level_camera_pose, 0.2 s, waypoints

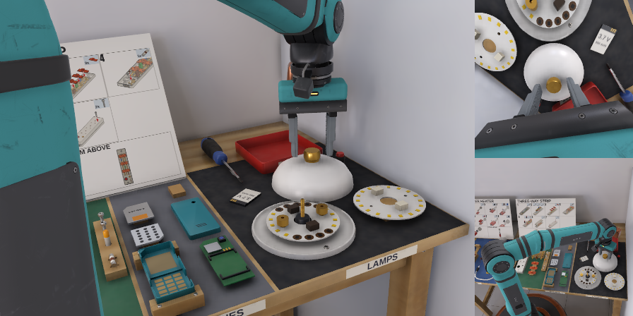R 112 300 720, 0 100 0, -100 0 8, 50. Camera 369, -3 39 92, 100 7 0
R528575430500600500400500508050

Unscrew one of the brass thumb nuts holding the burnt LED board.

R526571426500600501401500514050
